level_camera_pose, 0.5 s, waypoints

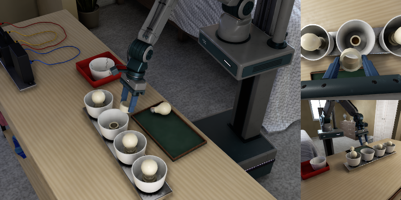R -87 934 1054, -24 94 -24, -52 8 85, 51. Camera 1087, 0 65 76, 100 0 0
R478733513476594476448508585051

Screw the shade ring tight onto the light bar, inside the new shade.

R465737509496600497442501582046
